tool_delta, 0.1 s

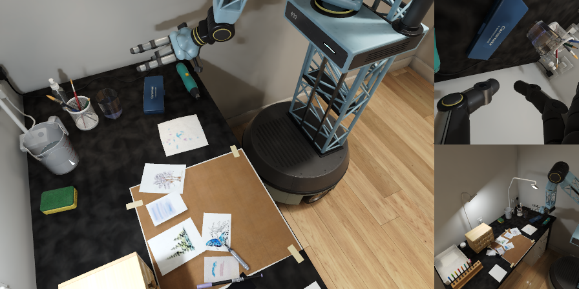R -200 664 853, -76 62 18, -56 -49 -67, 24, tips 0 -25 176, 30 122 159, 0 23 178, -30 122 159. Camera 835, 0 81 58, 100 0 0

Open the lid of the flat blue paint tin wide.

R510486507501500553499t500500500i500503497m500500500r500503497
